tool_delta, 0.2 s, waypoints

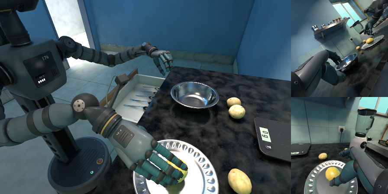R 32 326 206, 64 77 7, 48 -32 -81, 93, tips 15 -7 124, 21 101 126, 4 101 126, -12 102 122, -27 98 106. L 86 346 682, 36 70 -62, -35 72 60, 41, tips 15 -19 124, 24 -76 125, 6 -75 125, -9 -40 66, -21 -39 60. Camera 571, -3 59 80, 100 5 0

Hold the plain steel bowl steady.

R500500500500500500501t500499500i500500500m500500500r500499500l499504499 L498478529501501502501t500500500i500500500m500500500r500500500l500500500
